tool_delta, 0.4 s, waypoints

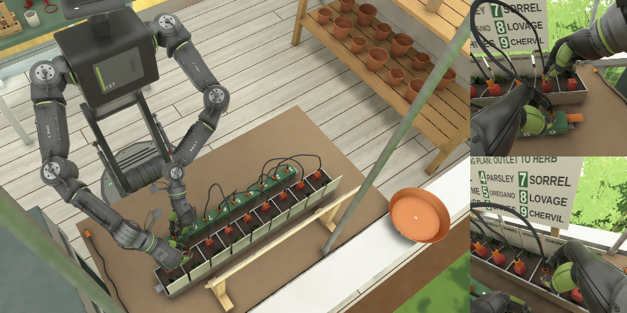R -123 1293 439, 46 82 35, 62 -2 -78, 1, tips 16 35 124, 18 58 125, 7 46 63, -10 43 56, -22 42 51. L -175 1338 516, -34 83 -44, -74 5 67, 0, tips 15 -38 124, 16 -60 126, 7 -45 62, -10 -43 56, -22 -42 51. Base. Camera 2206, 2 85 53, 100 -3 0

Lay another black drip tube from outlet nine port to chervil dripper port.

R498500502500500500499t502520492i502480491m500500499r499500501l500500500 L498501502500500500500t504470485i506532484m500500500r500500500l500500500
